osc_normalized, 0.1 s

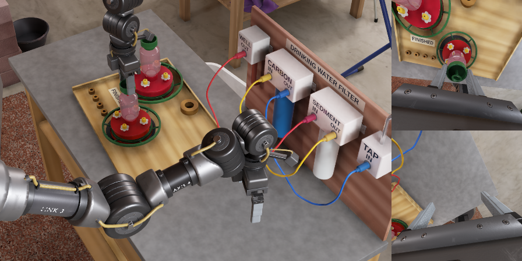R 647 -89 238, 0 0 -100, 0 -100 0, 110. L 421 410 191, 0 0 -100, 28 -96 0, 44. Camera 354 -1004 1388, 13 70 -70, 98 -18 0

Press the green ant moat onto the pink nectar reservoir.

[0.000, 0.000, 0.000, 0.000, 0.000, 0.000, -1.00, -0.003, -0.001, -0.020, 0.000, 0.000, 0.000, 0.38]
